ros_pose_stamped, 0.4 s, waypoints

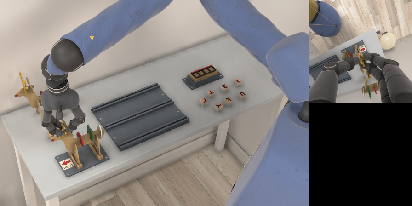R 690 260 208, 1 -6 -100, 76 64 -3, 7, tips 0 -16 176, 15 16 177, -15 13 177. Camera -151 1002 1416, 40 -59 -70, -79 -61 5
pose: {position: {x: 0.6905, y: 0.2597, z: 0.2077}, orientation: {x: 0.421, y: 0.907, z: -0.023, w: 0.016}}
gripper: {position: 0.0071}
thumb: {thumb_x: 0.0000, thumb_y: -0.0155, thumb_z: 0.1757}
index: {index_x: 0.0152, index_y: 0.0155, index_z: 0.1773}
middle: {middle_x: -0.0152, middle_y: 0.0127, middle_z: 0.1771}

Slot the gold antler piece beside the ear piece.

pose: {position: {x: 0.6905, y: 0.2597, z: 0.2077}, orientation: {x: 0.421, y: 0.907, z: -0.019, w: 0.010}}
gripper: {position: 0.0251}
thumb: {thumb_x: 0.0000, thumb_y: -0.0272, thumb_z: 0.1761}
index: {index_x: 0.0152, index_y: 0.0257, index_z: 0.1777}
middle: {middle_x: -0.0152, middle_y: 0.0258, middle_z: 0.1776}
